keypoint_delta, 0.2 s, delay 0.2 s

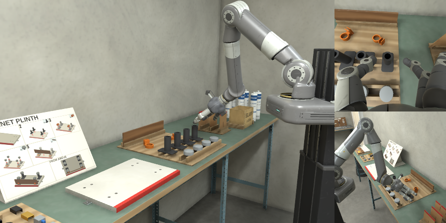R 199 400 1739, -60 68 42, 57 0 82, 72, tips 0 -50 176, 30 123 158, 0 46 178, -30 123 158. Base. Camera 535, 0 20 98, 100 -1 0

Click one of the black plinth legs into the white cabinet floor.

R478537507523502529479501469t500520500i500502499m500480500r500502499 B500500500
